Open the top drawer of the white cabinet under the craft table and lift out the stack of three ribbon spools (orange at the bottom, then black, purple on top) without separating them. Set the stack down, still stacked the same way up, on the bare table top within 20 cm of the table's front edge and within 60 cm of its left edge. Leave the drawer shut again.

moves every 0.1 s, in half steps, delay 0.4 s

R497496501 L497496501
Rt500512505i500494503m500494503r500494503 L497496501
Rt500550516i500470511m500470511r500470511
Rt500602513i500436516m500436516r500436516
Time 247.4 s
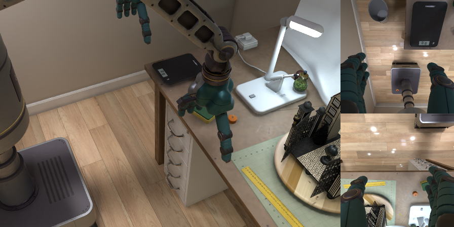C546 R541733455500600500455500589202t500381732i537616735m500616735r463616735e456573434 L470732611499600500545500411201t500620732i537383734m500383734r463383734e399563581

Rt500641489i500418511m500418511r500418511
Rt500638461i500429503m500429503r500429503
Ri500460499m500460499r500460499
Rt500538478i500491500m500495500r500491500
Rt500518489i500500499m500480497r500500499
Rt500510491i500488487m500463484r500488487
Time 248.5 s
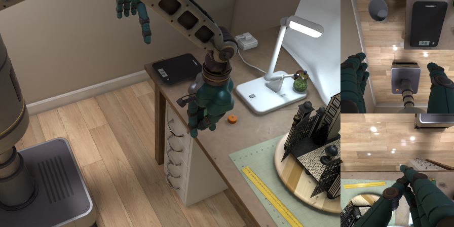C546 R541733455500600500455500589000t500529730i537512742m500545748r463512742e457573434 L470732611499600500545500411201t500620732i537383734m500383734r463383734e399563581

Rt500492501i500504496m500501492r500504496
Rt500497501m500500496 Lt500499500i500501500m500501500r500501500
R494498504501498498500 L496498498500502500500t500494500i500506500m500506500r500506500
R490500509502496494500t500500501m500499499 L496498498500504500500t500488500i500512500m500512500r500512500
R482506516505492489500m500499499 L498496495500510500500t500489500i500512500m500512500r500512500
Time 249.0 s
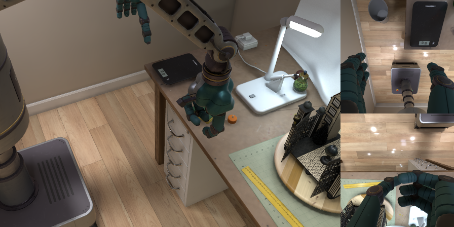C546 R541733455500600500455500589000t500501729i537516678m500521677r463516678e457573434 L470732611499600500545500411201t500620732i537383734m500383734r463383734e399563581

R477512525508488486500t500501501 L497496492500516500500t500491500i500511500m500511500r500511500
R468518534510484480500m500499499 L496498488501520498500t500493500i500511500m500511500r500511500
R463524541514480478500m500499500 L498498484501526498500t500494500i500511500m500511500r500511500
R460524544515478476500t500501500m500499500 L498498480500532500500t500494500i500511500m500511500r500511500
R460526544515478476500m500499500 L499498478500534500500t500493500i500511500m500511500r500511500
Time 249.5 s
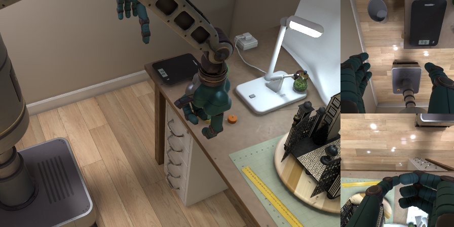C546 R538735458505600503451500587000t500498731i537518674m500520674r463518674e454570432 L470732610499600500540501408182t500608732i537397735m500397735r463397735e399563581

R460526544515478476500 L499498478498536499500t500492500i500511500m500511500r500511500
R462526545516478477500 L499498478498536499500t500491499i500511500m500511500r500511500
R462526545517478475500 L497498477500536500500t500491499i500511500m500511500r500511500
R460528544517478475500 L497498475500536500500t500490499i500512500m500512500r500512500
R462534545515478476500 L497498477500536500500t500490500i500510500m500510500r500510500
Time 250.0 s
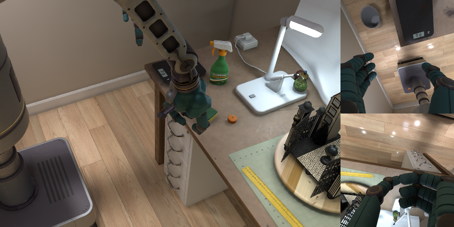C546 R530742469524596517435503576000t500499731i537518674m500518673r463518674e451566428 L470732605500600501512501401155t500598733i537414735m500414735r463414735e397562582

R464542545514480478500 L498498480500536500500t500489500i500505500m500505500r500505500
R467552547516480478500e536580481 L498498480498536499500t500489500i500503500m500503500r500503500
R469562548514480478500e542598478 L499498478498536499500t500489500
R471572549513480479500e544614484 L497498477500534500500t500498500i500503500m500503500r500503500
R475576550513482479500 L499496476499534502500t500490500i500507500m500507500r500507500
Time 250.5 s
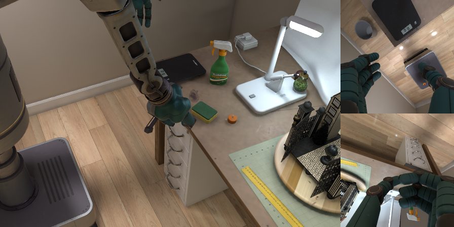C546 R521751482540585535423510563000t500499731i537518674m500518673r463518674e455574426 L470732598500600501476501403125t500584732i537430735m500430735r463430735e397561583

R475580550513482479500 L499498478499536502500t500496500i500500499m500500499r500500499
R475580550513482479500 L499498478498536499500t500492500i500502500m500502500r500502500
R474580552513482479500 L496498479498536499500t500500499i500496500m500496500r500496500
R475580550513482479500e514644493 L497498477500536500500t500501500
R475582550511482479500 L498498480500534500500i500498500m500498500r500498500
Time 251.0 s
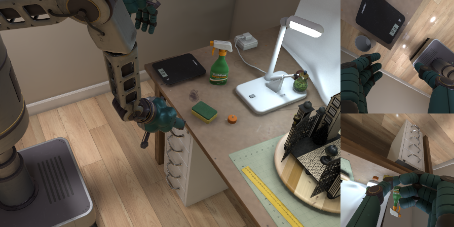C546 R514769496547571552415519550000t500499731i537518674m500518673r463518674e466602424 L471732592500600501444501417108t500572732i537435735m500435735r463435735e396561584

R477582549511484479500 L499498478499532502500
R476580551513484479500 L498498484499526502500
R477582549511482479500 L496500488498520499500
R478576547510484480500 L498498490498514499500
R480566542509486484500 L496496494500510500500
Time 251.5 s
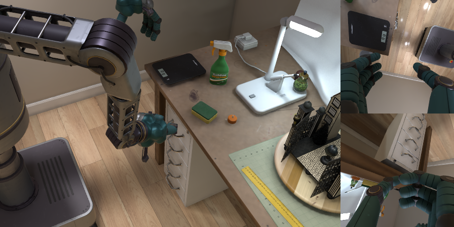C546 R508791510548555568412530538000t500499731i537518674m500518673r463518674e469638425 L471733585501600501419501441109t500570732i537433735m500433735r463433735e396561585

R485550531505490487500
R490534520502494490500
R494518510
hold
hold
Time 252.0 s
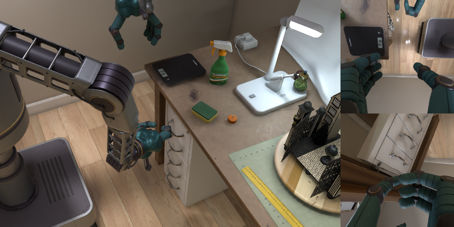C546 R503811523545538581413541528000t500499731i537518674m500518673r463518674e464670430 L471733582501600500411501455109t500571732i537433735m500433735r463433735e396562585

hold
L498498499500502500500
hold
L497496501
R497494501
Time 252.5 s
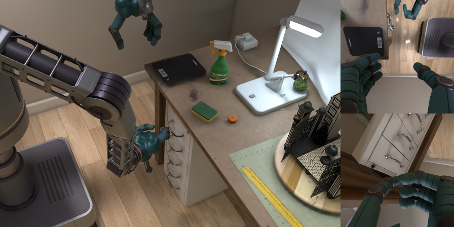C546 R502814525545537582414544527000t500499731i537518674m500518673r463518674e463673431 L471733582500600500411500454109t500571732i537433735m500433735r463433735e396562586

hold
R497494501
hold
hold
R507500505 Lt500497500i500503500m500503500r500503500
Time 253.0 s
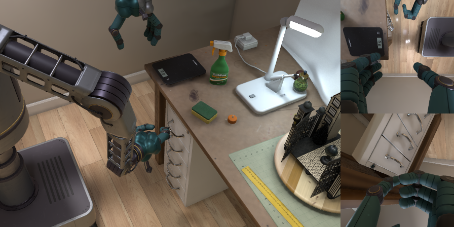C546 R501814525545537581414544527000t500499731i537518674m500518673r463518674e463673431 L471733582500600500411500455109t500571732i537433735m500433735r463433735e396562586

R515504511 Lt500491500i500505500m500505500r500505500
R526510520 Lt500495500i500505500m500505500r500505500
R537516526e493526523 Lt500495500i500505500m500505500r500505500
R547520533500500500500 Lt500495500i500505500m500505500r500505500
R549522534 Lt500498500i500501500m500501500r500501500
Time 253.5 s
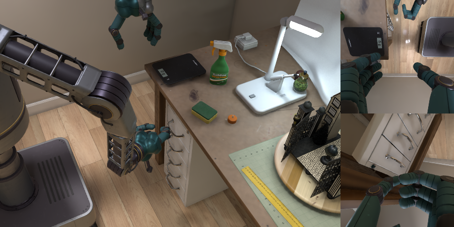C546 R503815526545537582414544527000t500499731i537518674m500518673r463518674e463673432 L471733582500600500411500455104t500568732i537435735m500435735r463435735e396562586

R542524535 Lt500489499i500505500m500505500r500505500
R530526532 Lt500497500i500502500m500502500r500502500
R514530528 Lt500489498i500506499m500506499r500506499
R500532526 Lt500503500i500501500m500501500r500501500
R489534526 Li500499500m500499500r500499500
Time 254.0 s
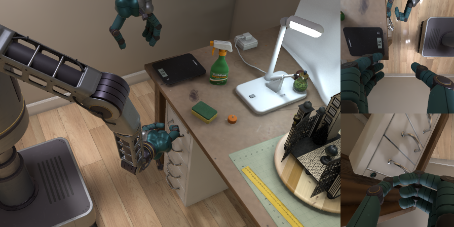C546 R515821535543536583414543527000t500499731i537518674m500518673r463518674e461682441 L471733582500600500411500455092t500561732i537440735m500440735r463440735e396562586

R486534522 L498498499
R486530518 L498502495i500499500m500499500r500499500
R485522511498502499500 L499506487
R478512501t500501500 L503516471
R473504493 L508526456e527528483
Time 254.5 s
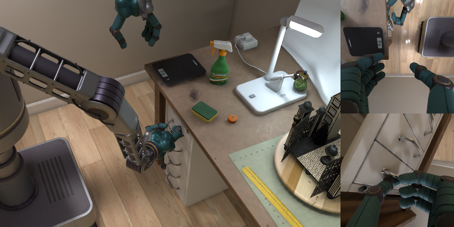C546 R516831542544536582414543527000t500499731i537518674m500518673r463518674e455693448 L471733582500600500411500455088t500559731i537443734m500443734r463443734e396562585

R461502484t500504499 L510536439500500500500e535534473
R448502478t500507498 L510542430
R431502469502500501500t500509497 L509544426
R421502465t500510497e491510459 L511544427
R414502462504500502500t500509496 L513544427499500497500
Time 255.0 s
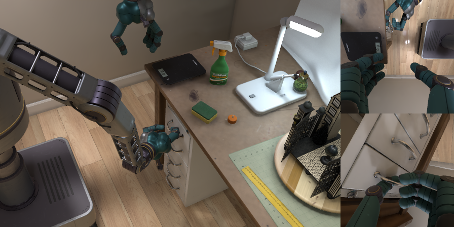C546 R511835542545536582414544527000t500494734i537518674m500518673r463518674e454695448 L473739573500600500411500455089t500560732i537442734m500442734r463442734e401566581

R412502461t500509496 L511544427
R410502462506498502500 L511544427
R410502462t500507497 L511544427
R410502460 L511546428
R411502463506500502500 L512546431
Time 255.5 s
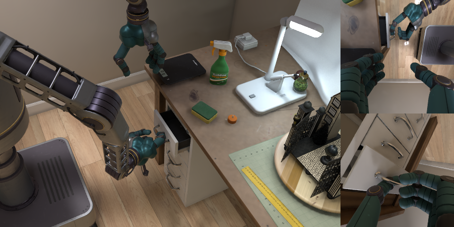C546 R493834532545537581414544527000t500499732i537518674m500518673r463518674e454693437 L477753553499600500411499455089t500560732i537442734m500442734r463442734e411576567

R411502463e472528462 L510550439
R410502460 L508558449
R410502460506498500500 L507568464
R412502461 L506576476
R418502463t500504498 L504580484
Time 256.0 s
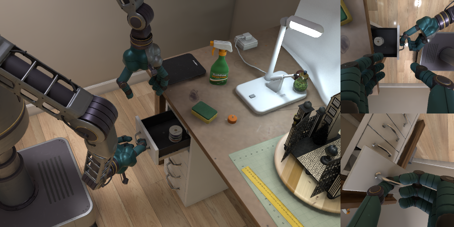C546 R471834521545536582414542528000t500501732i537518674m500518673r463518674e451695428 L481766534499600500411499455089t500560732i537442734m500442734r463442734e420588553

R426502469504500502500 L504584491
R443502476 L503584493
R461500484t500503498 L503582493
R481500494t500502499 L504574491
L503564493
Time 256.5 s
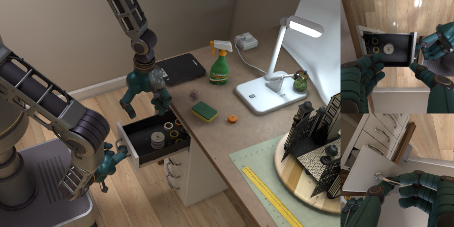C546 R451834511544535583414542528000t500502731i537518674m500518673r463518674e446699420 L483788526499600500411499455089t500560732i537442734m500442734r463442734e426607546

R494500500t500501500 L502544496
L501526498e501530498
L500508500e500514506
R496500500502500501500t500501500
hold
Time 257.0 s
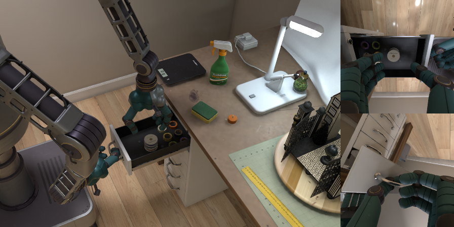C546 R447834509544534583414541529000t500502731i537518674m500518673r463518674e444701418 L484808524499600500411499455089t500560732i537442734m500442734r463442734e428625543

Rt500501500
Rt500501500
Rt500500499
L499496502
L497494503
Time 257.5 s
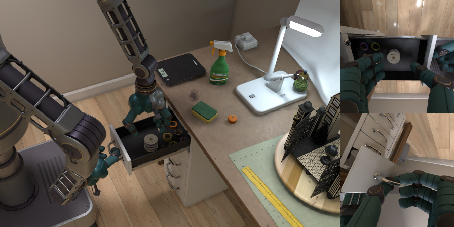C546 R446834509544534583413541528000t500501732i537518674m500518673r463518674e444701418 L484809524500600500411500455089t500560732i537442734m500442734r463442734e428626543

hold
Rt500500501
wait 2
L502502501t500499500
L504512502t500493500i500503500m500503500r500503500
L507526505t500498500i500502500m500502500r500502500
L510536506t500494500i500503500m500503500r500503500
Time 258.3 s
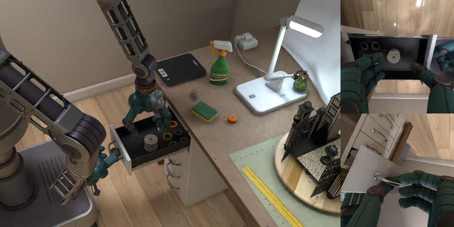C546 R446834509544534583413541529000t500500732i537518674m500518673r463518674e444701418 L484809524500600500411500455089t500560732i537442734m500442734r463442734e428626543

L512542507t500485498i500509499m500509499r500509499
L512546507t500497500i500501500m500501500r500501500
L507548505t500504500i500500501m500500501r500500501
L504546502502498496500t500508501i500497501m500497501r500497501
L500544500i500499500m500499500r500499500
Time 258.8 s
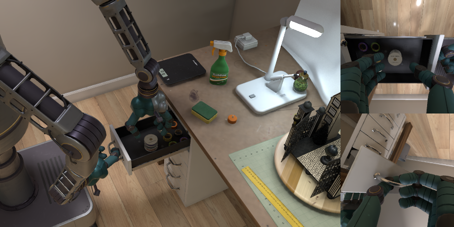C546 R446834509544534583413541528000t500500732i537518674m500518673r463518674e444701418 L487817525499600500411499455077t500553731i537447734m500447734r463447734e428637544

L500544500
L499542502
L497538501
L497526501
L497514501
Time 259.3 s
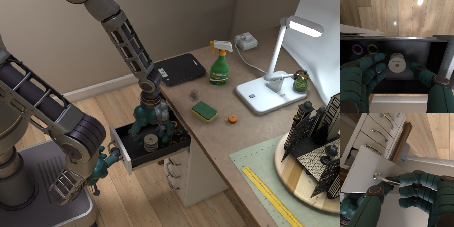C546 R446834509544534583413541528000t500500732i537518674m500518673r463518674e444701418 L488831525499600501411499454081t500556732i537446735m500446735r463446735e427652543

hold
hold
L500496500
hold
hold
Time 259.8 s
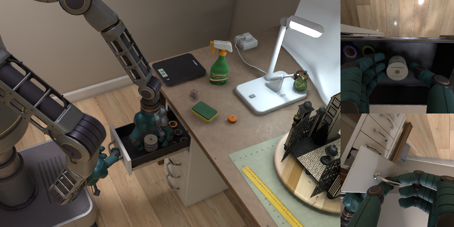C546 R446834509544534583413541529000t500500732i537518674m500518673r463518674e444701418 L488838526500600501411500454081t500556732i537446735m500446735r463446735e425659542

hold
L497500501
L497506501
L497508501
L497508501
R497496501500500500500t500501499 L497496501
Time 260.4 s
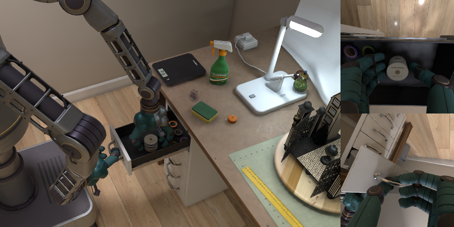C546 R446834509544534583413541529000t500500732i537518674m500518673r463518674e444701418 L488838526500600501411501454081t500556732i537446734m500446735r463446735e425660542

hold
hold
hold
R498498499
hold
